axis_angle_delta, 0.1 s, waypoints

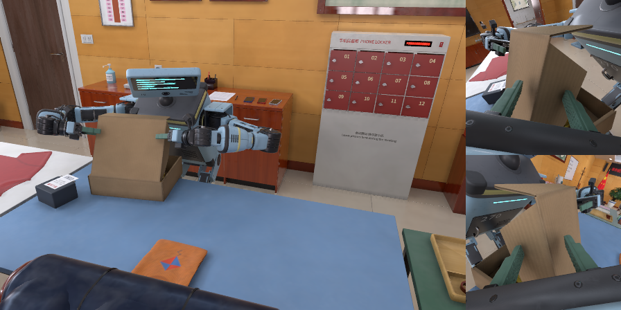R 456 -180 1018, -51 84 -21, 71 54 45, 66. L 406 122 1013, -21 -95 -22, -84 29 -46, 66. Base. Camera 1577 818 1536, -87 -28 -41, -32 95 1

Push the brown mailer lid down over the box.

right position: -0.4 0.4 -0.2; rotation: 0.63 0.40 -0.66 0.1; gripper: 6.0
left position: -0.2 -0.4 -0.2; rotation: 0.07 1.00 -0.06 0.1; gripper: 6.0
base: 0.0 0.0 0.1
